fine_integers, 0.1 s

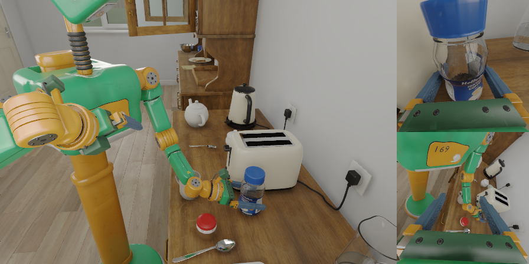R 282 -60 1162, -44 69 -57, 56 71 43, 80. L 482 290 835, 69 68 -26, 70 -71 0, 80. Camera 692 -283 1419, -56 67 -49, 77 64 1
28232,-6031,116208,-5254,-22582,-8529,8000,48210,29047,83545,-20223,-8277,-15478,8000

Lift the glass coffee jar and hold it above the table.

28225,-6042,116209,-5249,-22588,-8531,8000,48209,29026,83558,-20249,-8283,-15467,8000
